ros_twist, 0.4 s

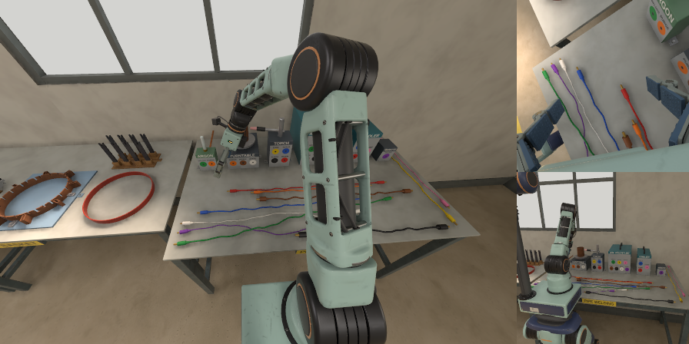R 529 243 981, -7 40 -91, 97 -20 -16, 138. Base. Head -4 46. Camera 0 129 1481, 69 -5 -72, -7 -100 0

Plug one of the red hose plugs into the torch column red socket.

twist: {linear: {x: 0.046, y: -0.069, z: -0.116}, angular: {x: 0.05, y: -0.26, z: 0.36}}
gripper: {position: 0.138}
cmd_vel: {linear: {x: 0.000, y: 0.000}, angular: {z: 0.000}}
head: {pan: 0.00, tilt: 0.00}
